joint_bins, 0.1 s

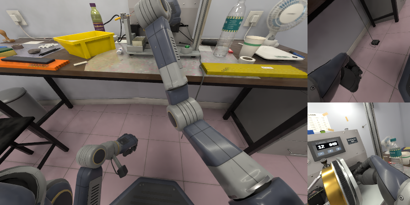R joints -29 91 -11 53 138 76 -94, 697 24 914, 86 28 -42, 46 -79 41, 0, tips 15 42 125, 24 48 125, 7 48 126, -10 42 57, -22 41 52. L joints 17 -17 -12 139 22 -87 -33, 327 133 408, 10 -6 -99, -84 53 -11, 0, tips 21 -44 80, 17 -48 125, 6 -44 75, -10 -40 66, -22 -39 60. Torso joints 85. Base. Head 6 43. Camera 114 9 952, 73 7 -68, 10 -100 0

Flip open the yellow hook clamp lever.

128 125 128 131 128 128 128 0 128 128 128 128 128 128 128 128 128 128 128 128 128 128 128 128 128 128 128 128 129 128 0 128 128 128 128 128 128 128 128 128 128 128 128 128 128 128 132 128 128 128 128 128
